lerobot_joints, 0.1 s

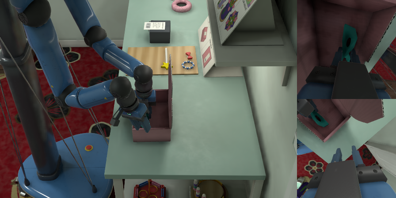R joints 32 6 121 14 -114 -85, 442 -385 160, 30 8 -95, 83 -51 22, 35. L joints -48 33 59 0 -93 -41, 444 -194 40, 0 0 -100, -100 -1 0, 28. Torso joints 726. Base. Camera 511 -1486 1279, -3 75 -66, 100 1 -3
{"right_j1.pos": 32.3, "right_j2.pos": 5.7, "right_j3.pos": 121.0, "right_j4.pos": 14.3, "right_j5.pos": -113.6, "right_j6.pos": -85.3, "right_grip.pos": 37, "left_j1.pos": -48.3, "left_j2.pos": 33.2, "left_j3.pos": 59.2, "left_j4.pos": 0.0, "left_j5.pos": -92.6, "left_j6.pos": -41.1, "left_grip.pos": 30, "t1.pos": 726.2, "forward.pos": 0.0, "left.pos": 0.0, "turn_left.pos": 0.0}

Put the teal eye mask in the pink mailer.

{"right_j1.pos": 32.3, "right_j2.pos": 5.7, "right_j3.pos": 120.9, "right_j4.pos": 14.3, "right_j5.pos": -113.6, "right_j6.pos": -85.3, "right_grip.pos": 37, "left_j1.pos": -48.2, "left_j2.pos": 33.3, "left_j3.pos": 55.4, "left_j4.pos": 0.0, "left_j5.pos": -88.5, "left_j6.pos": -41.2, "left_grip.pos": 21, "t1.pos": 726.2, "forward.pos": 0.0, "left.pos": 0.0, "turn_left.pos": 0.0}
